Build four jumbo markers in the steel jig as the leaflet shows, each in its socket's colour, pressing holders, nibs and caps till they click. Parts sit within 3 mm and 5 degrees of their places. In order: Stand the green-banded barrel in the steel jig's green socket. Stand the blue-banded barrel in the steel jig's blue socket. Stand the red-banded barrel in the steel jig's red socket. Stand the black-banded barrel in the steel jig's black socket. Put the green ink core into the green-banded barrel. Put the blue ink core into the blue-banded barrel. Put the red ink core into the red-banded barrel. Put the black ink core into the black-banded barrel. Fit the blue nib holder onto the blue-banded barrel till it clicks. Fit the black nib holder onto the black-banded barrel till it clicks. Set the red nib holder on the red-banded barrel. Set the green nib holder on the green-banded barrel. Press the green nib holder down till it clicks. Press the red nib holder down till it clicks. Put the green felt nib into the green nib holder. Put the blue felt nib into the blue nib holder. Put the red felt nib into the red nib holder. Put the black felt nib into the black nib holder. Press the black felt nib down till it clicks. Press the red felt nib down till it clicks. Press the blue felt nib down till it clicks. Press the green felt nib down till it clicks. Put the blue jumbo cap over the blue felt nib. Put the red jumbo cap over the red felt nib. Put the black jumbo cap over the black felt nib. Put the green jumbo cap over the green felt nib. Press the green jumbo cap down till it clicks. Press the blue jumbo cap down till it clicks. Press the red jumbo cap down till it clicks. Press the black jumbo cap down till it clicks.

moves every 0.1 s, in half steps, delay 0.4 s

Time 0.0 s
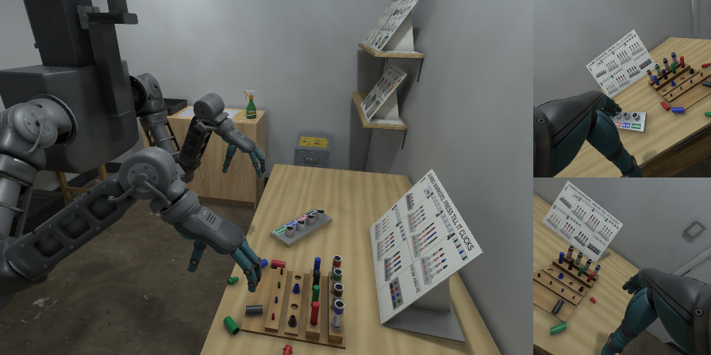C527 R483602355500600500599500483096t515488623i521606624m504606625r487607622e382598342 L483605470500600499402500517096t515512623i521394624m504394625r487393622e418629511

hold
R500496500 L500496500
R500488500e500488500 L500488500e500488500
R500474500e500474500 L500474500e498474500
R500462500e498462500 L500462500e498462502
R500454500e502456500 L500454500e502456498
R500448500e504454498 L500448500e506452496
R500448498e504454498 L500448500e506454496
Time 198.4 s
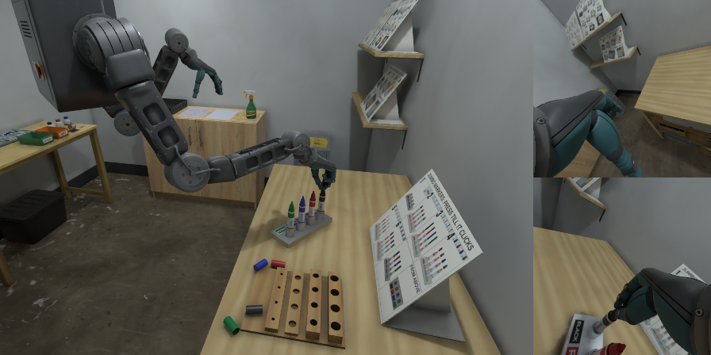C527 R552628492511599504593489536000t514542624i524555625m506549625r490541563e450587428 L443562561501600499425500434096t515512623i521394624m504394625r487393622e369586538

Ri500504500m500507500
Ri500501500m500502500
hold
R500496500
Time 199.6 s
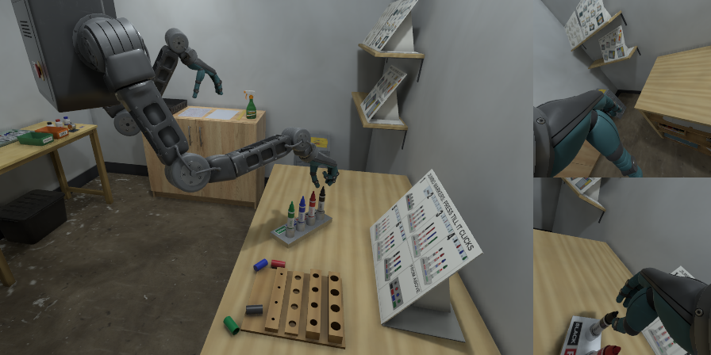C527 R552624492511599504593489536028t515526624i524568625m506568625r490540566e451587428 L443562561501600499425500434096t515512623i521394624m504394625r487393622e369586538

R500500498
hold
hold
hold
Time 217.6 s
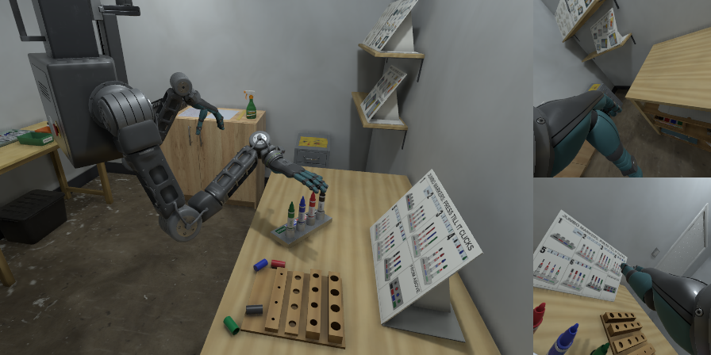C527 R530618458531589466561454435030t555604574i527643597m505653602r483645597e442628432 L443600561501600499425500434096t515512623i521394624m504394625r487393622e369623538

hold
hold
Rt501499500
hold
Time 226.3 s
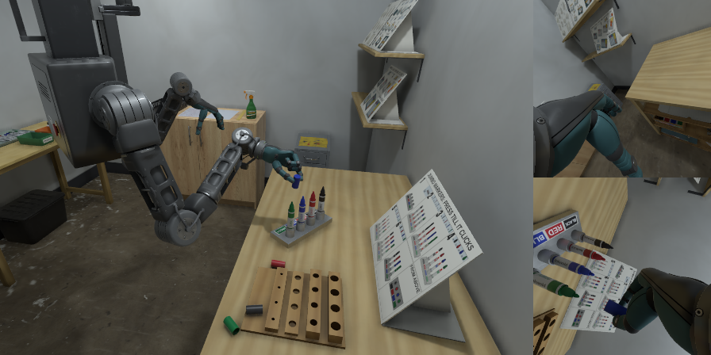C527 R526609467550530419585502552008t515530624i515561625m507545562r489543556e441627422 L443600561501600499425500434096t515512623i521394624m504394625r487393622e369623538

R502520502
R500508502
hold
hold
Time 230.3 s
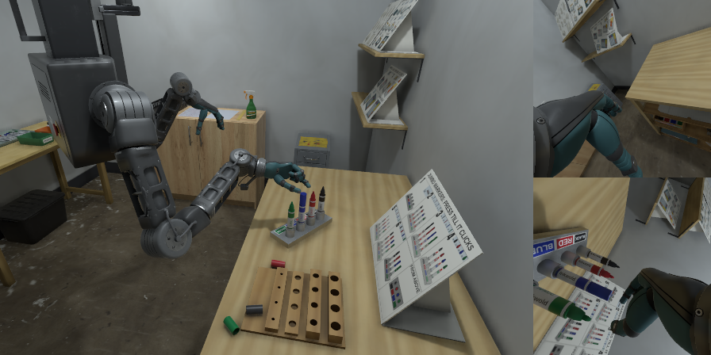C527 R530618468568530433570499571021t515522624i515571626m507543574r490540566e439624406 L443600561501600499425500434096t515512623i521394624m504394625r487393622e369623538

R481532428547498551500t500498501
R485542436545490553500
R489552446541482555500
R493558456537474553500
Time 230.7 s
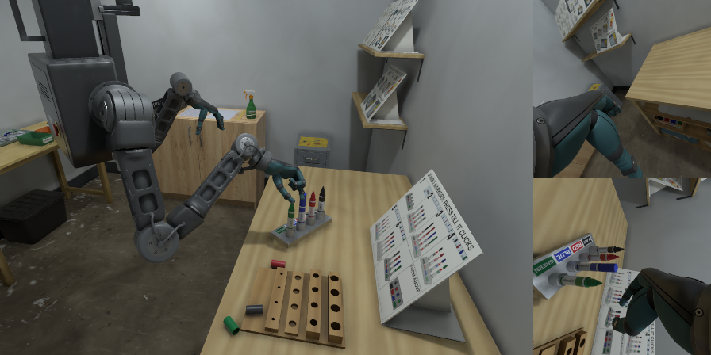C527 R525620451542572445578503563014t515526624i516567625m506543574r490540566e432626407 L443600561501600499425500434096t515512623i521394624m504394625r487393622e369623538

R497564464533468553500
R498570474529462553500
R502574482523458552500e563468459
R504574490517458548500e569452439
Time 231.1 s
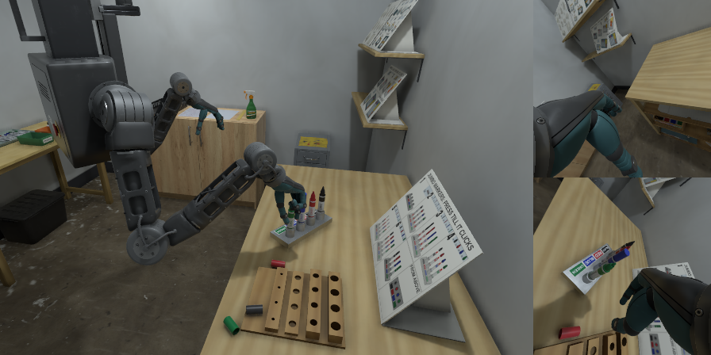C527 R520632439508597476566513574016t515525625i515569625m506543574r490540566e430626406 L443600561501600499425500434096t515512623i521394624m504394625r487393622e369623538

R504572492511460544500e573446445
R504562496505470532500e559458469
R502546500502484516500e532480491
R498528502502494506500e510496500
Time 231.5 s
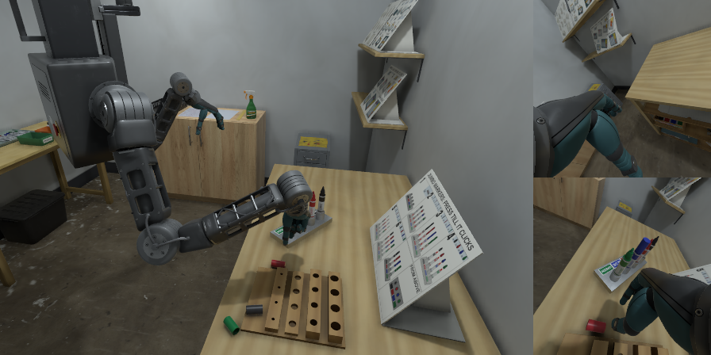C527 R519646435479597490539518590016t515525625i515569625m506543574r490540566e438623402 L443600561501600500425500434096t515512623i521394624m504394625r487393622e369623538

hold
hold
hold
hold
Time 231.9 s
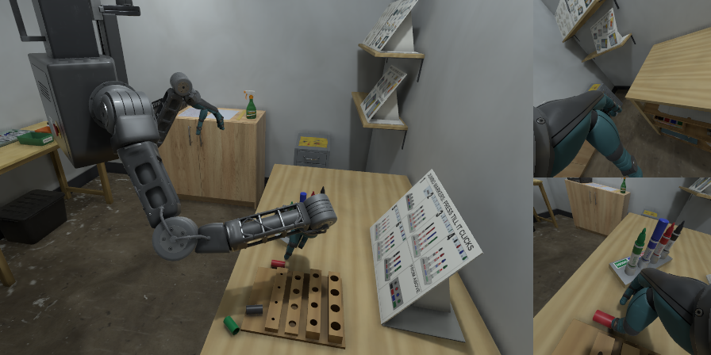C527 R519657434463592488518520596016t515525625i515569625m506543574r490540566e450615395 L443600561501600500425500434096t515512623i521394624m504394625r487393622e369623538

hold
R496504498498502500500
R492506496
R486512496498502498500
R484516498
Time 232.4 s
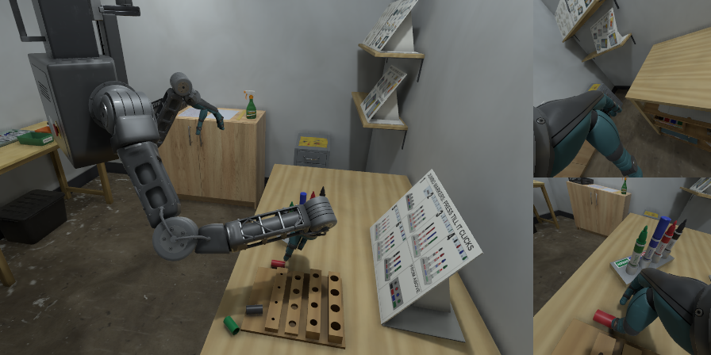C527 R519657434463592488518519596016t515525625i515569625m506543574r490540566e450615395 L443600561501600499425500434096t515512623i521394624m504394625r487393622e369624538

R484516498
R490510500
R496508502
R500510504
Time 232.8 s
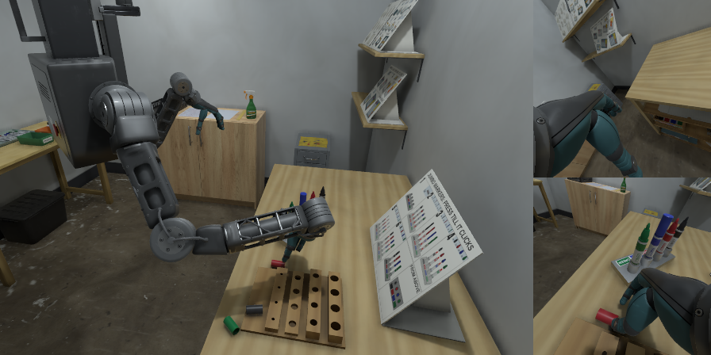C527 R517659433463592488519521596016t515525625i515569625m506543574r490540566e447616394 L443600561501600499425500434096t515512623i521394624m504394625r487393622e369624538

R502516504
R502518504
R500514502
hold
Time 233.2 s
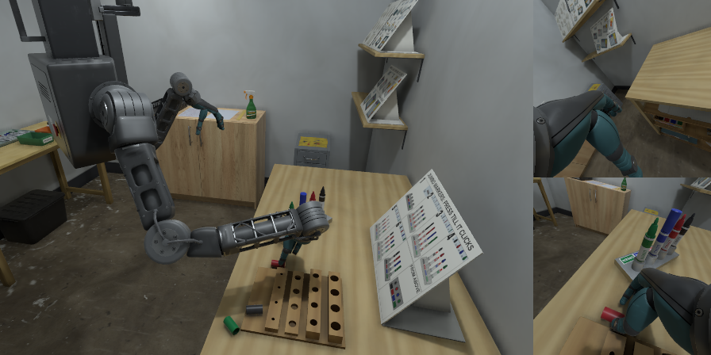C527 R515662434463592488519520596016t515525625i515569625m506543574r490540566e445616394 L443600561501600499425500434096t515512623i521394624m504394625r487393622e369624538

hold
Rt500506500i500497501
hold
Rt500506500i500496500
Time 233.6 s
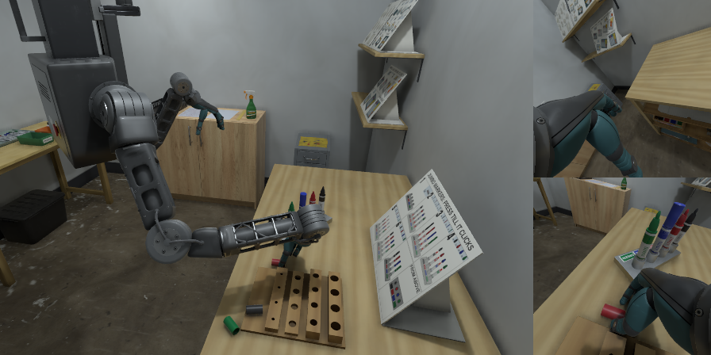C527 R515664434463592488519521596017t516524625i515569625m506543574r490540566e445617395 L443600561501600499425500434096t515512623i521394624m504394625r487393622e369624538

Rt499505500i500494500
Rt499502500i500494500
Rt500505499i500495499r500500499
Rt501511496i501491496m500500497r500500497
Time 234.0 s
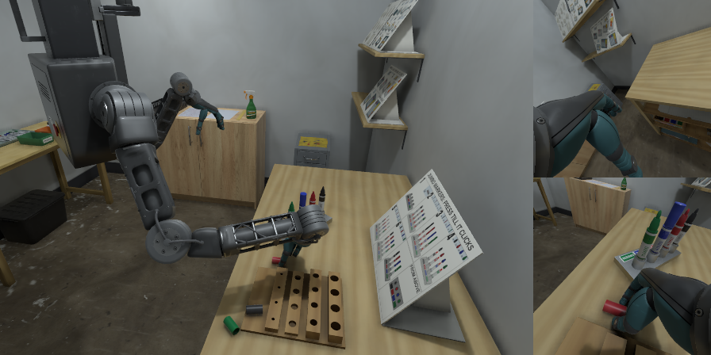C527 R515664434463592488519520596011t515529625i515566626m506543574r490540566e445617395 L443600561501600499425500434096t515512623i521394624m504394625r487393622e369624538

Rt502516495i502487495
Rt502512496i502489497m500500497r500500497
Rt501507498i501493498m500500497r500500497
Rt501505499i501495499m500500497r500500497
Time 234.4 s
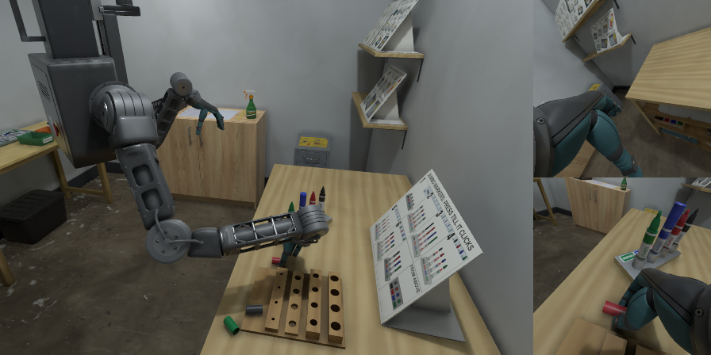C527 R515664435463592488519520596008t515530625i515563626m506543574r490540566e445617395 L443600561501600500425500434096t515512623i521394624m504394625r487393622e369624538

Rm500500497r500500497
Rt500506498m500500497r500501498
R500496500m500500497r500501498
R500472500m500501498r500501499
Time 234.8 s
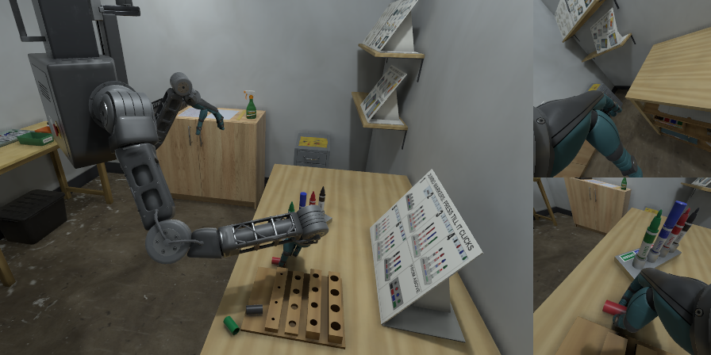C527 R515664434463592488519520596007t515531624i515563625m507544570r490540562e445617395 L443600561501600499425500434096t515512623i521394624m504394625r487393622e369624538

R500442500500502496500
R500412502498510482500
R498396504497516468500
R498392510493520458500t501507498i501494498r500501499
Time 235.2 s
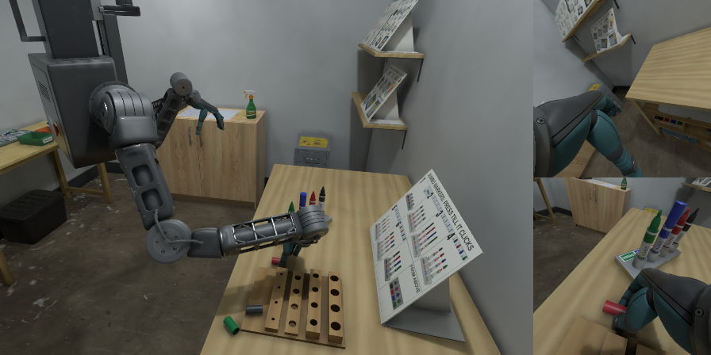C527 R515664434463592488519521596008t515531624i516564625m507544567r490541559e445617395 L443600561501600499425500434096t515512623i521394624m504394625r487393622e369624538

R502392518491522454500t501508498i501492498m500500499e464506493
R508394528487524450500t501509498i501491498m500500498r500501498e474508500
R511398538483524446500t501511497i501489497e490504502
R517408550479524444500t502512497i502488496
